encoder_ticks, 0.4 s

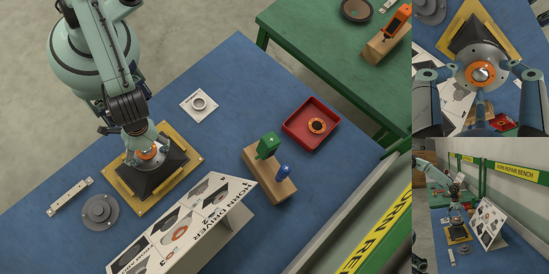R joints 20 14 108 4 50 -126, 412 -155 1010, 0 0 -100, -23 97 0, 74, tips 0 -44 146, 40 23 147, -38 22 146. Torso joints 273. Base. Camera 769 -290 1909, -27 29 -92, 71 70 1
2281,2209,3275,2089,2622,618,74,0,-44,146,40,23,147,-38,22,146,273,0,0,2048

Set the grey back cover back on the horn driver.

2339,2206,3215,2096,2687,532,86,0,-51,146,44,25,147,-43,25,147,273,0,0,2048
